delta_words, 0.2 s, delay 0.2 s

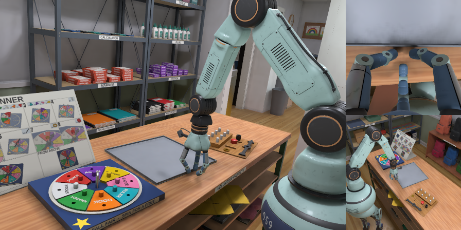R 127 478 964, 0 100 0, 97 0 25, 25, tips 0 -20 146, 18 10 147, -18 10 147. Base. Camera 502, 3 27 96, 100 -10 0

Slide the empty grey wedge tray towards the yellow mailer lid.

R left 22 down 5 away 21 tipaway 0 open 1t500499500i500500500m500500500
